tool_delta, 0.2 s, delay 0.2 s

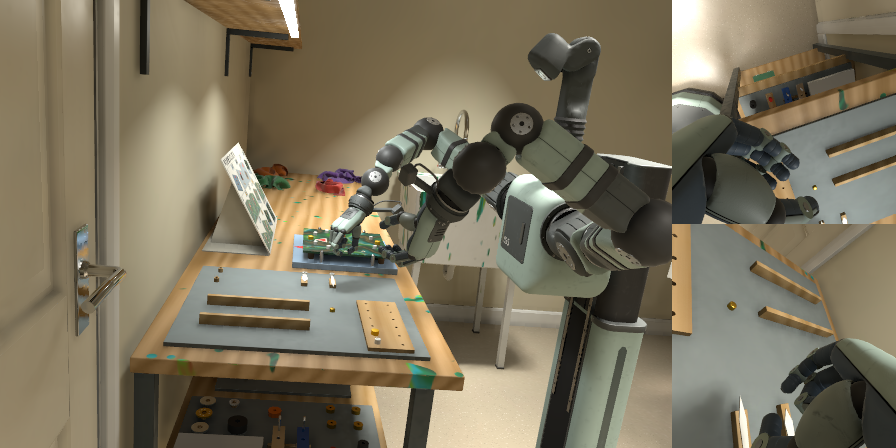R 58 408 1327, -2 100 -1, -69 -2 -72, 12, tips 14 22 90, 15 57 91, 6 37 62, -8 34 55. L 101 232 873, -61 24 76, -15 -97 19, 25, tips 12 -21 105, 18 -58 106, 4 -58 106, -10 -58 102. Base. Camera 500, 2 24 97, 100 -9 0

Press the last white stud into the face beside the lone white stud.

R581555500500500500501t500500500i500500500m500500500r500500500 L500500500500500500501t500500500i500500500m500500500 B500500500
